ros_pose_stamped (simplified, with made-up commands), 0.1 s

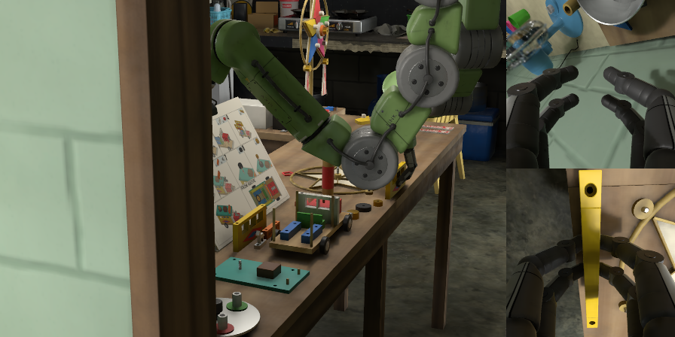R 322 -554 34, 1 0 -100, 100 -1 1, 7, tips 19 -11 146, 18 12 146, -18 12 147, -18 -11 146. L 575 337 320, 68 20 -71, -68 55 -49, 27, tips 18 21 146, 18 -22 147, -18 -22 147, -18 21 147. Base. Camera -210 1567 677, 40 -88 -27, -91 -41 -1
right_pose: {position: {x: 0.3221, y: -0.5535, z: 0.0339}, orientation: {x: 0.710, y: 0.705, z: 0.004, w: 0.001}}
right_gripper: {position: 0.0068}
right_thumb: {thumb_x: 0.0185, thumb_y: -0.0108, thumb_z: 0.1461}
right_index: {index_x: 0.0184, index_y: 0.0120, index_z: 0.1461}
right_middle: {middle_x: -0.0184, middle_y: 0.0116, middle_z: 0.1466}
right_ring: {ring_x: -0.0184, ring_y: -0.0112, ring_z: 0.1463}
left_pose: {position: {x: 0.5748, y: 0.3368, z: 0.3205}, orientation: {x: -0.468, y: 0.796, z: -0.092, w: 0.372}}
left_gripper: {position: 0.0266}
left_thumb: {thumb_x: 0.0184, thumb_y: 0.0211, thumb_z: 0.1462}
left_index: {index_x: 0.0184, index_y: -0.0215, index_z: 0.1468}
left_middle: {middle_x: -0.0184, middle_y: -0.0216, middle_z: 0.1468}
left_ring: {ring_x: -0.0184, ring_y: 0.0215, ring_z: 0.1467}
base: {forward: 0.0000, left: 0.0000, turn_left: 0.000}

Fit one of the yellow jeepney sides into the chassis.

right_pose: {position: {x: 0.3220, y: -0.5541, z: 0.0390}, orientation: {x: 0.710, y: 0.705, z: 0.004, w: 0.002}}
right_gripper: {position: 0.0000}
right_thumb: {thumb_x: 0.0185, thumb_y: 0.0122, thumb_z: 0.1327}
right_index: {index_x: 0.0184, index_y: -0.0217, index_z: 0.1258}
right_middle: {middle_x: -0.0184, middle_y: -0.0231, middle_z: 0.1252}
right_ring: {ring_x: -0.0184, ring_y: 0.0231, ring_z: 0.1248}
left_pose: {position: {x: 0.5745, y: 0.3371, z: 0.3206}, orientation: {x: -0.468, y: 0.797, z: -0.092, w: 0.371}}
left_gripper: {position: 0.0263}
left_thumb: {thumb_x: 0.0184, thumb_y: 0.0212, thumb_z: 0.1461}
left_index: {index_x: 0.0184, index_y: -0.0211, index_z: 0.1467}
left_middle: {middle_x: -0.0184, middle_y: -0.0209, middle_z: 0.1468}
left_ring: {ring_x: -0.0184, ring_y: 0.0222, ring_z: 0.1467}
base: {forward: 0.0001, left: -0.0001, turn_left: 0.000}
